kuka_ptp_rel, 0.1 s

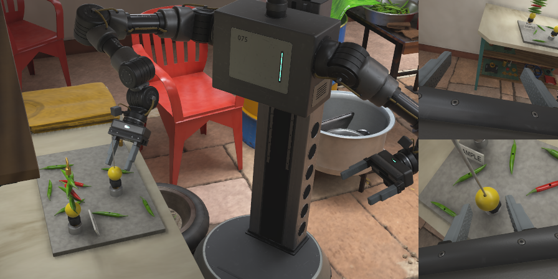R joints 101 33 -114 122 -57 -44 -18, 581 -185 105, 69 12 -72, 16 -99 -1, 53. L joints -32 50 60 128 -59 14 -113, 396 459 197, 80 -52 -30, -55 -83 -5, 110. Torso joints 674. Camera 1588 829 1040, -70 -49 -52, -58 81 2

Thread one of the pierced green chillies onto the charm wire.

R: PTP_REL {A1 1.11, A2 -0.95, A3 -0.67, A4 0.88, A5 -3.44, A6 0.50, A7 6.19}
R: GRIP(34.4)
